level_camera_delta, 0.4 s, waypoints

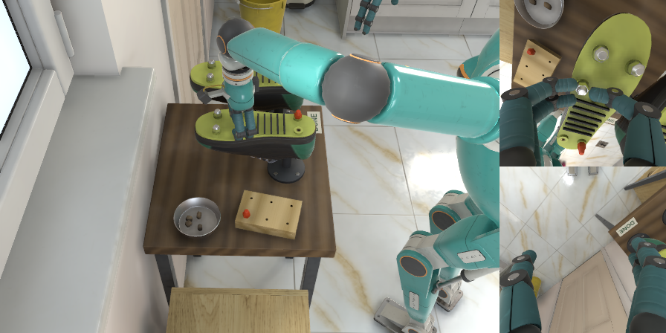R 313 711 1064, 0 100 0, -65 0 -76, 126, tips 0 -75 146, 12 74 147, -12 74 147. L -19 804 767, 0 100 0, -30 0 95, 14, tips 0 16 130, 12 -15 130, -12 -15 131. Base. Camera 971, 0 77 64, 100 -1 0

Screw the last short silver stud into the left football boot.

R500501500500500500500 L500500499500396500501i500500501m500499501 B500500500
